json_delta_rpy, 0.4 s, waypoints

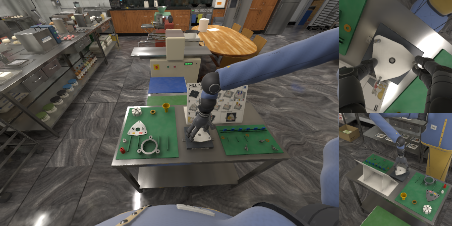R 553 -201 81, -1 -1 -100, -50 87 0, 94, tips 0 -58 177, 15 59 178, -15 58 178. Base. Camera 136 -9 722, 68 -2 -73, -3 -100 0

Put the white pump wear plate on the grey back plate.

{"arm": {"position": {"x": -0.1, "y": 0.0, "z": -31.7}, "rotation": {"roll": 0.0, "pitch": 0.0, "yaw": -0.1}, "grip": 0.53, "thumb": {"thumb_x": 0.0, "thumb_y": 25.1, "thumb_z": -2.4}, "index": {"index_x": 0.0, "index_y": -21.9, "index_z": -1.3}, "middle": {"middle_x": 0.0, "middle_y": -21.8, "middle_z": -1.3}}, "base": {"forward": 0.2, "left": 0.6, "turn_left": 0.0}}
